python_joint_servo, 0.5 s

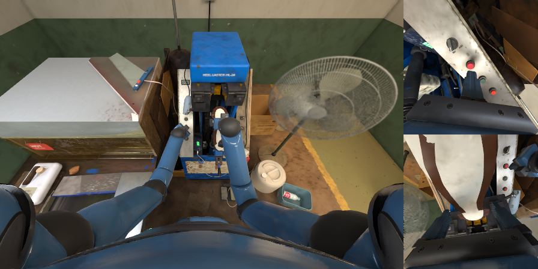R joints -18 12 122 -13 -90 13, 587 -102 1084, 72 -1 -70, 0 100 -1, 94. L joints -11 21 66 -7 -42 -36, 713 116 860, 72 -5 -70, 54 67 51, 0. Torso joints 729. Head 0 54. Camera 105 0 1645, 58 0 -81, 0 -100 0
right.servo_j([-0.321, 0.205, 2.136, -0.235, -1.566, 0.224])
right.gripper.move(0.094)
left.servo_j([-0.184, 0.367, 1.157, -0.118, -0.727, -0.621])
left.gripper.move(0.000)
torso.move(0.729)
head.move(-0.001, 0.949)

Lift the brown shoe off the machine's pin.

right.servo_j([-0.299, 0.230, 2.019, -0.216, -1.490, 0.229])
left.servo_j([-0.202, 0.226, 1.508, -0.113, -0.937, -0.630])
head.move(0.001, 0.949)
